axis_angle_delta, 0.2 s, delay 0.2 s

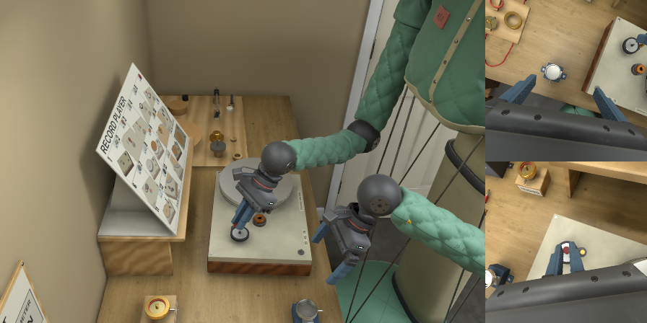R 681 146 952, 49 21 -84, 40 -92 0, 13. L 510 335 1009, 42 0 -91, 0 -100 0, 110. Base. Camera 826 932 1790, -15 -77 -62, -99 16 4

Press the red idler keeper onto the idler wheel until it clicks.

right position: 0.0 0.0 -0.4; rotation: 0.51 -0.33 0.79 0.6; gripper: 0.0
left position: 0.0 -0.1 0.0
base: 0.0 0.0 0.0
